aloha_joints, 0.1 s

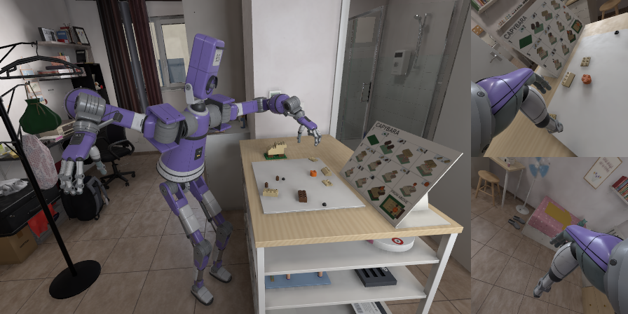R joints 87 142 -53 121 -89 68 -132, 209 -572 266, 0 0 -100, 54 -84 1, 96, tips 15 -12 123, 21 106 124, 4 106 125, -13 107 122. L joints 102 84 -69 112 73 -65 32, 495 377 137, -1 0 -100, -100 -2 1, 79, tips 15 0 124, 24 -93 126, 6 -93 125, -10 -40 66. Torso joints 436. Base. Camera 915 -783 553, -58 73 -38, 80 60 -6
[1.779, 1.458, -1.211, 1.953, 1.267, -1.143, 0.561, 0.82, 0.015, 0.000, 0.124, 0.024, -0.093, 0.126, 0.006, -0.093, 0.125, -0.010, -0.040, 0.066, 1.524, 2.482, -0.918, 2.108, -1.545, 1.186, -2.296, 1.00, 0.015, -0.012, 0.123, 0.021, 0.106, 0.124, 0.004, 0.106, 0.125, -0.013, 0.107, 0.122, 0.436, 0.000, 0.000, 0.000]

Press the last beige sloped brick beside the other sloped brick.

[1.775, 1.351, -1.191, 1.787, 1.416, -1.090, 0.221, 0.81, 0.015, 0.000, 0.124, 0.024, -0.093, 0.126, 0.006, -0.093, 0.125, -0.010, -0.041, 0.065, 1.524, 2.482, -0.918, 2.108, -1.545, 1.186, -2.296, 1.00, 0.015, -0.012, 0.123, 0.021, 0.106, 0.124, 0.004, 0.106, 0.125, -0.013, 0.107, 0.122, 0.436, 0.000, 0.000, 0.000]
